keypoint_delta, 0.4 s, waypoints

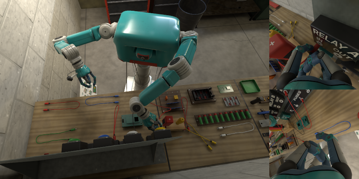R -254 751 374, 35 79 -50, -22 59 78, 0, tips 0 22 80, 15 0 123, 0 -7 98, -15 0 123. L 145 819 121, 61 61 -50, -22 -48 -85, 0, tips 0 -22 80, 11 0 123, 0 8 98, -10 0 122. Base. Camera 1860, 1 91 42, 100 -1 0

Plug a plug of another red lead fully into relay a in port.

R500500499t500501505i500500500m500490489r501500500 L502499495500501501500501501t500499505i483500490m500509489r516500491 B500500500
